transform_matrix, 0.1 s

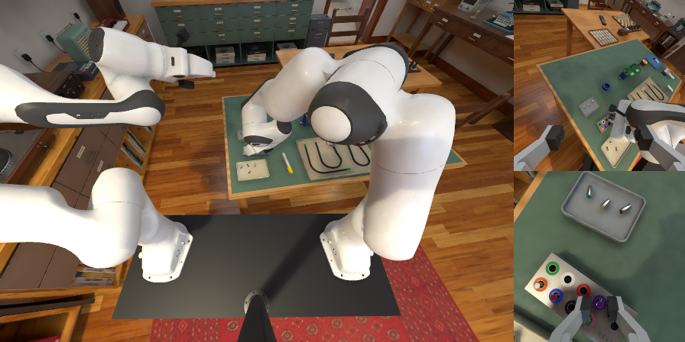R 490 -21 34, 41 30 -86, 59 -81 0, 17. L 511 184 383, 61 -58 -55, -49 -81 32, 80. Camera -94 0 701, 54 -1 -84, -1 -100 0
right matrix: 0.696 0.589 0.410 0.490 0.509 -0.808 0.296 -0.021 0.506 0.003 -0.862 0.034; gripper: 0.017
left matrix: 0.630 -0.487 0.605 0.511 -0.075 -0.813 -0.577 0.184 0.773 0.318 -0.549 0.383; gripper: 0.080

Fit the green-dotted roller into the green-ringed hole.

right matrix: 0.697 0.589 0.410 0.479 0.509 -0.808 0.296 -0.022 0.506 0.003 -0.863 0.044
left matrix: 0.630 -0.487 0.605 0.510 -0.075 -0.814 -0.577 0.184 0.773 0.318 -0.549 0.383
